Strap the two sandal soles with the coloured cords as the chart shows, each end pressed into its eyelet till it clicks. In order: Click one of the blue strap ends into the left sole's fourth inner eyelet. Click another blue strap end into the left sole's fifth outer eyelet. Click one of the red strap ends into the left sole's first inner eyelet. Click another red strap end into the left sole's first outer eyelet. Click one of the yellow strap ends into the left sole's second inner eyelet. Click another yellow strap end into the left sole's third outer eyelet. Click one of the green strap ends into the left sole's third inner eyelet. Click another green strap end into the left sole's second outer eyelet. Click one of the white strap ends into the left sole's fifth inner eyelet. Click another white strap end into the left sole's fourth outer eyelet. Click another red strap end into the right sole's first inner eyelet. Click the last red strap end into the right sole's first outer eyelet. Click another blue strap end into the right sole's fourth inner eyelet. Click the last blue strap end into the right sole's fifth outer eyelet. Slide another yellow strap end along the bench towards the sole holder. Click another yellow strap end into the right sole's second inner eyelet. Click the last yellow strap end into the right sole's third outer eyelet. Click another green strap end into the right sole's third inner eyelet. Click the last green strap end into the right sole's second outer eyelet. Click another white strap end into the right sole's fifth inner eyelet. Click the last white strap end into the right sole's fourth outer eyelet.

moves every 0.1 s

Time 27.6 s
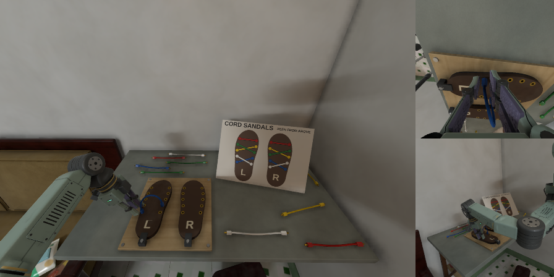C532 R431635339534594504487500599020e414594247

R487482505500500501503
R489481516501500506500
R493482529503500511500
R499487542504499516500
R504493551505499519500
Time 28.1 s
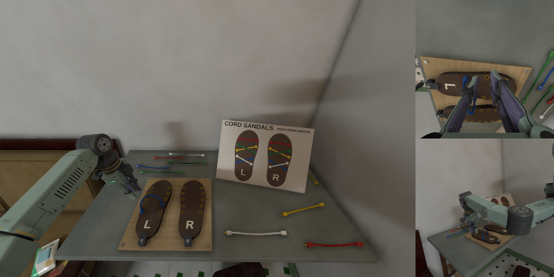C532 R427626353516598508487494599023e414584257

R506498557505499520500e509483546
R507500558506499520500e513486548
R507501559506499521500
R507501558506499521500
R507500560506499521500
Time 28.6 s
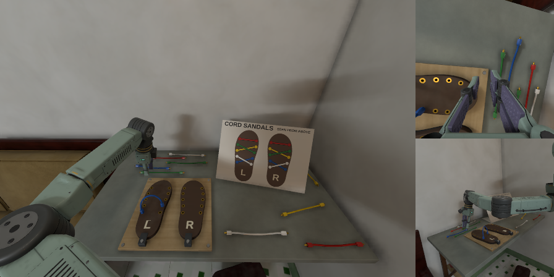C532 R431626384479596517490481598023e422575284

R507501558506499520500
R507502560507499521500
R507504559507499521500
R506508554506499521500
R505514550506499520500
